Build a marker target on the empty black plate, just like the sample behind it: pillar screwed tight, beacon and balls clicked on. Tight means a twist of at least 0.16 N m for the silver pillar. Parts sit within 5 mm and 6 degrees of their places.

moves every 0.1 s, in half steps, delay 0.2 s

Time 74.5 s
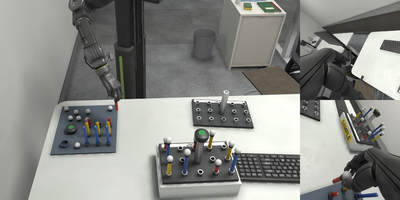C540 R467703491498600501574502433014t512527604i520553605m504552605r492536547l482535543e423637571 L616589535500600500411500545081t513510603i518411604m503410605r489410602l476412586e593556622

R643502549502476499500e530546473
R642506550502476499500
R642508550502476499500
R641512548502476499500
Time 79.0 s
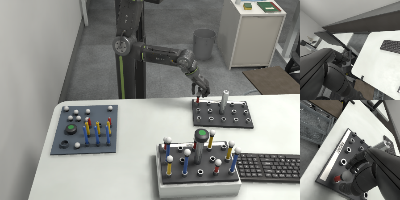C540 R559723521489599500597511480032t513517605i520562606m506563605r492534554l482533547e471673551 L616589535500600500411500545081t513510603i518411604m503410605r489410602l476412586e593556622

R499496503l500500501
Rl500500501
Rl501500501
R498490501l501500502
R498480501
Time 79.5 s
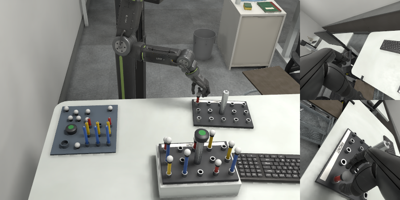C540 R559722521489599500597511480034t512516605i520563606m506563605r492534555l482533549e471673551 L616589535500600500411500545081t513510603i518411604m503410605r489410602l476412586e593556622

R492456497500502500500
R482434492500506500500
R449436475499512498500
R416450459501518497500
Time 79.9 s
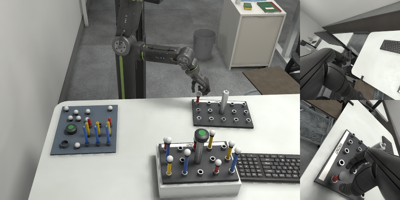C540 R558718521489599500597511479034t512516605i520563606m506563605r492534556l482533550e471673551 L616589535500600500411500545081t513510603i518411604m503410605r489410602l476412586e593556622

R388472448500522496500
R377488447500524496500
R369500450498524496500
R367508455499524498500e410452534
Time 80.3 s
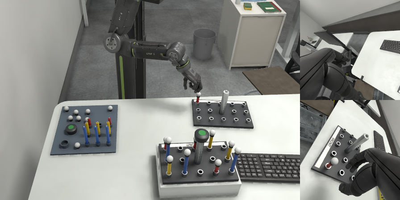C540 R545711515491600501595509470034t512516605i520563606m506563605r492534556l482533550e461670550 L616589535500600500411500545081t513510603i518411604m503410605r489410602l476412586e593556622

R366514462499524498500
R363518467499526498500
R362522474497526497500
R362524481497526497500
